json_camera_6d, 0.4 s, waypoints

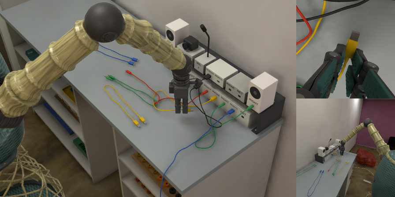R 140 39 1828, 6 73 68, -10 69 -72, 13. Base. Camera 2202, -4 -73 -68
{"arm": {"position": [0.140, 0.039, 1.828], "rotation": [0.993, 0.024, -0.114, -0.099, 0.687, -0.720], "gripper": 0.013}, "base": [0.000, 0.000, 0.000]}

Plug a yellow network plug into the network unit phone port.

{"arm": {"position": [0.175, -0.025, 1.756], "rotation": [0.997, -0.077, -0.005, 0.048, 0.680, -0.732], "gripper": 0.000}, "base": [0.000, 0.000, -0.001]}
